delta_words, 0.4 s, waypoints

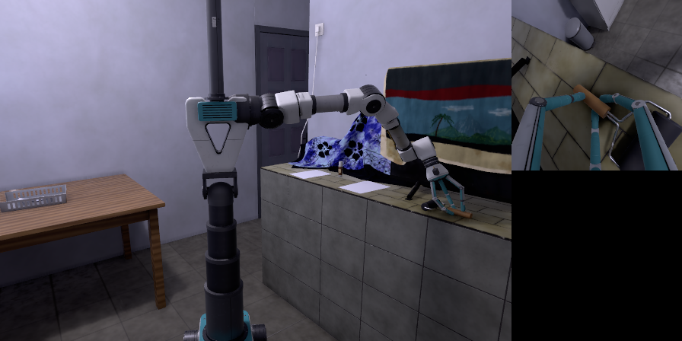R 807 486 1304, 29 85 -45, -47 53 71, 30, tips 0 -33 200, 14 5 201, -15 5 201. Base. Camera 1403, 0 22 97, 100 2 0

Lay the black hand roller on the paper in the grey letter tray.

R left 23 up 101 away 6 cw 3 close 15t500503500i480495493m520494494 B500500500
